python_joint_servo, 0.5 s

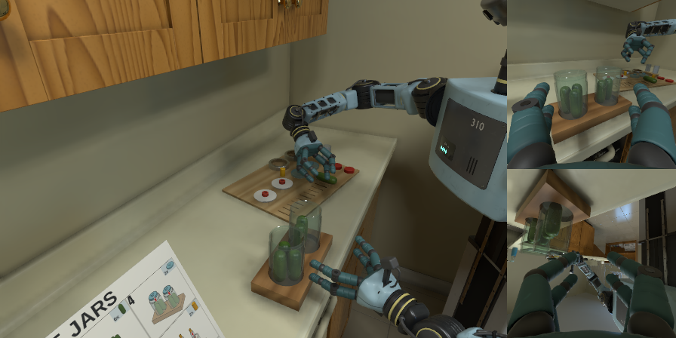R joints 61 71 -70 103 -42 77 -5, 388 -178 181, -28 80 -52, -92 -38 -9, 41, tips 18 -28 131, 19 30 131, -19 30 132, -19 -29 132. L joints -5 73 -39 121 22 27 114, 406 128 137, 53 -85 0, -85 -53 0, 112, tips 19 66 131, 19 -66 131, -19 -66 131, -19 66 131. Torso joints 807. Base. Camera 576 637 622, 1 -89 -46, -100 0 -3
right.servo_j([1.059, 1.238, -1.228, 1.795, -0.732, 1.345, -0.093])
right.gripper.move(0.041)
right.move_thumb(0.018, -0.028, 0.131)
right.move_index(0.019, 0.030, 0.131)
right.move_middle(-0.019, 0.030, 0.132)
right.move_ring(-0.019, -0.029, 0.132)
left.servo_j([-0.080, 1.272, -0.685, 2.112, 0.390, 0.474, 1.995])
left.gripper.move(0.112)
left.move_thumb(0.019, 0.066, 0.131)
left.move_index(0.019, -0.066, 0.131)
left.move_middle(-0.019, -0.066, 0.131)
left.move_ring(-0.019, 0.066, 0.131)
torso.move(0.807)
base.move(0.000, 0.000, 0.000)

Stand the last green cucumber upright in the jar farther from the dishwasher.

right.servo_j([1.079, 1.520, -1.211, 2.034, -0.978, 1.373, -0.183])
right.gripper.move(0.037)
right.move_thumb(0.018, -0.026, 0.131)
right.move_index(0.019, 0.027, 0.131)
right.move_middle(-0.019, 0.026, 0.131)
right.move_ring(-0.019, -0.026, 0.131)
left.servo_j([-0.080, 1.272, -0.685, 2.112, 0.391, 0.473, 1.994])
